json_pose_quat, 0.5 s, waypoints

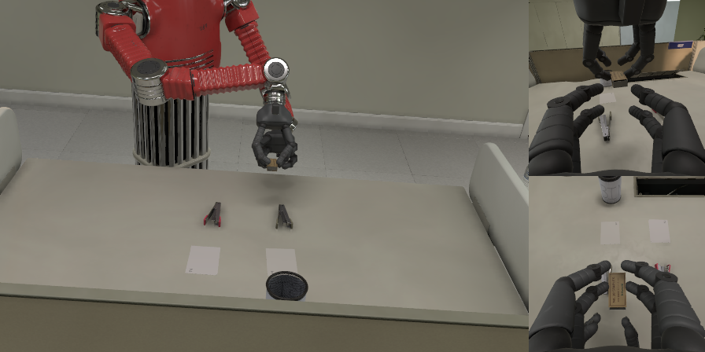R 708 -187 172, 46 -41 -78, -67 -74 0, 13, tips 18 -15 145, 18 14 145, -18 20 146, -18 -19 146. L 660 -127 134, 63 -77 1, -77 -63 -9, 38, tips 18 27 147, 18 -27 147, -18 -27 147, -18 27 147. Camera 1610 -1152 932, -59 62 -52, 69 72 7
{"right": {"position": [0.708, -0.187, 0.172], "rotation": [0.117, 0.881, -0.339, 0.308], "gripper": 0.013, "thumb": [0.018, -0.015, 0.145], "index": [0.018, 0.014, 0.145], "middle": [-0.018, 0.020, 0.146], "ring": [-0.018, -0.019, 0.146]}, "left": {"position": [0.660, -0.127, 0.134], "rotation": [0.277, 0.621, -0.328, 0.656], "gripper": 0.038, "thumb": [0.018, 0.027, 0.147], "index": [0.018, -0.027, 0.147], "middle": [-0.018, -0.027, 0.147], "ring": [-0.018, 0.027, 0.147]}}

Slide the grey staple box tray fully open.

{"right": {"position": [0.707, -0.188, 0.173], "rotation": [0.136, 0.856, -0.400, 0.297], "thumb": [0.018, -0.016, 0.145], "index": [0.018, 0.014, 0.144], "middle": [-0.018, 0.014, 0.144], "ring": [-0.018, -0.014, 0.145]}, "left": {"position": [0.672, -0.146, 0.137], "rotation": [0.304, 0.639, -0.302, 0.639], "thumb": [0.018, 0.028, 0.147], "index": [0.018, -0.026, 0.147], "middle": [-0.018, -0.026, 0.147], "ring": [-0.018, 0.026, 0.147]}}
